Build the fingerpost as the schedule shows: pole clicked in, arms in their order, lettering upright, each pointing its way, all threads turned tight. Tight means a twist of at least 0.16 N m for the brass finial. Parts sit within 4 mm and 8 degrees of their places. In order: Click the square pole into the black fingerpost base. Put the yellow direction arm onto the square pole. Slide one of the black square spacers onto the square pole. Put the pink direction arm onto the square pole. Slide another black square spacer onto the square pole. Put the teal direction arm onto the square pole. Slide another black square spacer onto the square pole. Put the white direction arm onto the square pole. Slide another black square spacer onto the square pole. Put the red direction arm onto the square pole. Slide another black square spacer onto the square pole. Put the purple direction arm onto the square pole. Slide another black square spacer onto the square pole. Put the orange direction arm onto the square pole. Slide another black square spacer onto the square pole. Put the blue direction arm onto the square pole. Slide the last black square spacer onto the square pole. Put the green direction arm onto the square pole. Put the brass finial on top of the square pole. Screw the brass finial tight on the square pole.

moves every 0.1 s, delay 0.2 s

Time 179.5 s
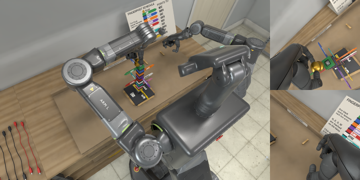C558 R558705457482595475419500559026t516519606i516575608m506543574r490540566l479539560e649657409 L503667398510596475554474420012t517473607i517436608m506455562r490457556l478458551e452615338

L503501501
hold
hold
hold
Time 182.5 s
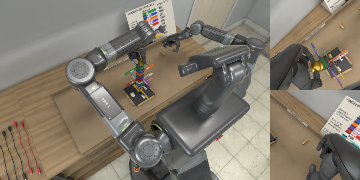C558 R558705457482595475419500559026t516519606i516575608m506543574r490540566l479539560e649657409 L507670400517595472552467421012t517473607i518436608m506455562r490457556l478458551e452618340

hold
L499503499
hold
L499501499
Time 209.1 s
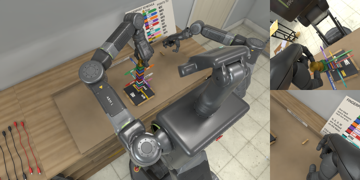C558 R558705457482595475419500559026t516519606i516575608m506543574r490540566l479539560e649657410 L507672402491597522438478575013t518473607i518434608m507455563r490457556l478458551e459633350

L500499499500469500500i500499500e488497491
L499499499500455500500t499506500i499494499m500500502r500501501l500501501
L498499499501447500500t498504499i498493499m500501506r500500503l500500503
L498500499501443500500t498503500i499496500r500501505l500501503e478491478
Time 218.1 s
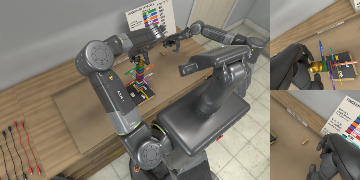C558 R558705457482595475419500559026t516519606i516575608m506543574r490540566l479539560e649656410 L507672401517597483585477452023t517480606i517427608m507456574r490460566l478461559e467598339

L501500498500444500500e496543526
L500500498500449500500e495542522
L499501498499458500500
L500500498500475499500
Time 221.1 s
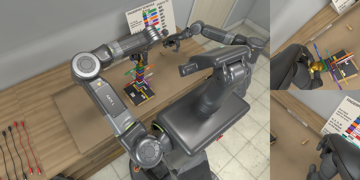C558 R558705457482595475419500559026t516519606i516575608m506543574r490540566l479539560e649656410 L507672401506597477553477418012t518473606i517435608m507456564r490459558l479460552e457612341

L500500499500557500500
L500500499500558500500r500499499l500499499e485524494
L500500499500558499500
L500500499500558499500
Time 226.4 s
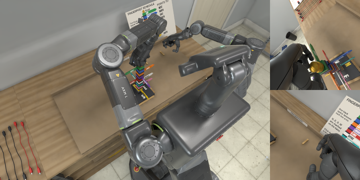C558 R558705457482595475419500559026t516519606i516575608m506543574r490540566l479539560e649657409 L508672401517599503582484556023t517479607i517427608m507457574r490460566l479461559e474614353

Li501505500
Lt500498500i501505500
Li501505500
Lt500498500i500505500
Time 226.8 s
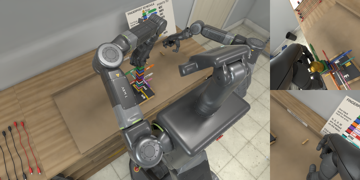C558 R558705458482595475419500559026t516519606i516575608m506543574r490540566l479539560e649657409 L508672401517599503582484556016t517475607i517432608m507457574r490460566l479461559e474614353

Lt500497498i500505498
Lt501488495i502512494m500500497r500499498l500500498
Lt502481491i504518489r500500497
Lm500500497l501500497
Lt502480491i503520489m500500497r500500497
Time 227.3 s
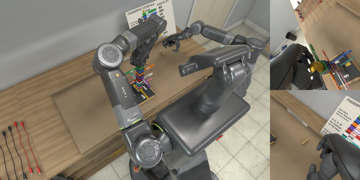C558 R558705458482595475419500559026t516519606i516575608m506543574r490540566l479539560e649657409 L508672401517599503582484556012t517473606i518435607m507457572r490460564l479461558e474614353

Lm500500497r500500497l501499497
Lm500500497
Lt504481491m500500497r500500497l500500498
Lm500500497l500500498
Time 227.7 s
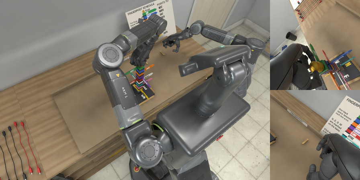C558 R558705458482595475419500559026t516519606i516575608m506543574r490540566l479539560e649657409 L508673401517599503582485556011t516472606i519435607m507456569r490460561l479460555e474614353

L500498498500501499500
L499498498500514499500m500500497r500499498l500499498
L499499499501531500500
L499499499501546500500
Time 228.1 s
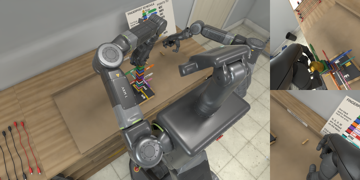C558 R558705458482595475419500559026t516519606i516575608m506543574r490540566l479539560e649657409 L508672401517598502583484554011t517472606i519435607m507456565r490460559l479460553e474614353

L499499499501555500500i503520489m500499499r499499499l500499499e487486486
L498499500500559500500e484482481
L499499500500561500500
L499499500500561500500m500499500r500498499
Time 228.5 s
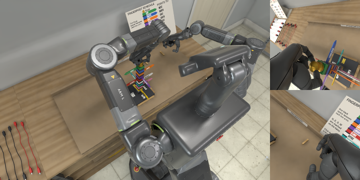C558 R558705457482595475419500559026t516519606i516575608m506543574r490540566l479539560e649657409 L508673401515599492598484491011t518472606i518435607m507456563r490459557l478459551e470611349

L499499500500561500500
L500499500500562500500
L500499500500561500500
L501499500500560500500e471521482
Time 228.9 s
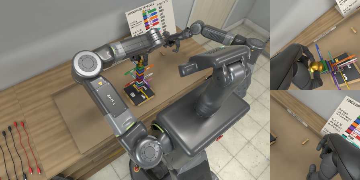C558 R558705457482595475419500559026t516519606i516575608m506543574r490540566l479539560e649657409 L507673401503599483556484419012t518472606i518435607m507455563r490457556l478459551e458611341

L501499500500560500500
L501499499500558500500
L501499499500557500500
L501499499500556500500e494525502
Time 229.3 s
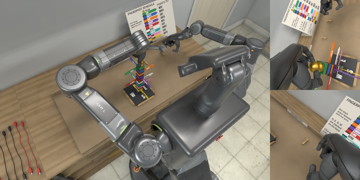C558 R558705457482595475419500559026t516519606i516575608m506543574r490540566l479539560e649657409 L506673401489599486476484404012t518472606i518435607m507455563r490457556l478459551e446619334

L501499499500555500500e500520507
L501499498500555500500
L501499498500557500500
L501499498500558500500e518516524
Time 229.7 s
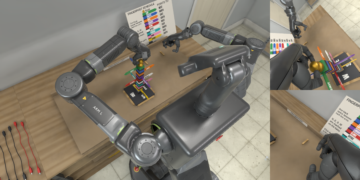C558 R558705458482595475419500559026t516519606i516575608m506543574r490540566l479539560e649657409 L506673402483599498416484449012t518472606i518435608m507455563r490457556l478459551e443630334

L501499498500553500500
L501499497500543500500
L500499497500525500500
hold
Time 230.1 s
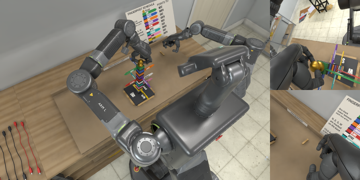C558 R558706458482595475419500559026t516519606i516575608m506543574r490540566l479539560e649658409 L507673403487599510403485520012t522472606i518436608m507455563r490457556l478459551e449636342

hold
hold
Lt499482493i504518490
L500498498t498492497i502509496
Lt500501500i500501500
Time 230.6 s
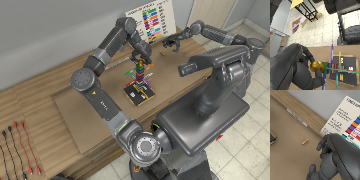C558 R558705458482595475419500559026t516519606i516575608m506543574r490540566l479539560e649658409 L507672403489599512407485533012t523472606i518436608m507455563r490457556l478459551e452638345

L500497499i500499500
L502490506t500502500i500498500
L506483515502501500500t499502500i500498499e516486511
L512480530508502500500t499504499i500497499
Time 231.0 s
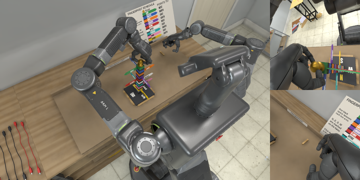C558 R558705457482595475419500559026t516519606i516575608m506543574r490540566l479539560e649658409 L507672403488599512407485534014t524474607i517434608m507455563r490457556l478459551e452637345

L515480540514502500500t496507500i499492500m500501505r500502504l500500503
L516476542512501500500t495505500i499493500m500501506r500501503l500501503
L513470535505501500500t495503500m500500506r500502507l501502506e541473517
L506469515494499500500m500500506r500500504e541466513
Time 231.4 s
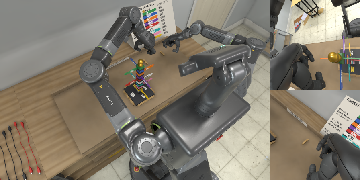C558 R558706458482595475419500559026t516519606i516575608m506543574r490540566l479539560e649657409 L512664416489597523408482534022t521479606i517428608m507456565r490458558l478459553e460632351

L498472497487497501500t498500500m500501505r500500504l500500503e535472508
L496482491490498501500r500500502l500500502
Lm499500502r500500502l500500502
L499499497499500500500
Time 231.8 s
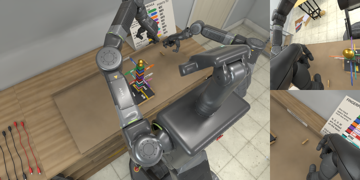C558 R558705458482595475419500559026t516519606i516575608m506543574r490540566l479539560e649657409 L515653422489598514407484534025t517481606i516426608m507456573r490459563l478460557e475621356

Lr500501501
Lr500501501
hold
Lr500500501
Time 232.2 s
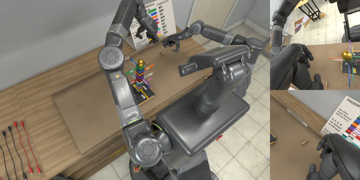C558 R558705458482595475419500559026t516519606i516575608m506543574r490540566l479539560e649657409 L514652421488599512407485534025t517481606i516426608m506456574r490459565l478461559e477620356

hold
hold
hold
hold
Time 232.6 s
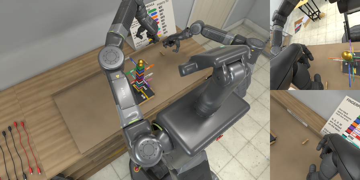C558 R558705458482595475419500559026t516519606i516575608m506543574r490540566l479539560e649657409 L514652421488599512407485534025t517481606i516426608m506456574r490460566l478460559e477620356

hold
hold
hold
hold
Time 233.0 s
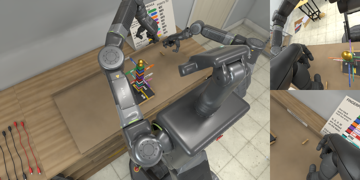C558 R558705458482595475419500559026t516519606i516575608m506543574r490540566l479539560e649657409 L514652421488599512407485534025t517481606i516426608m506456574r490460566l478460559e477620356

done
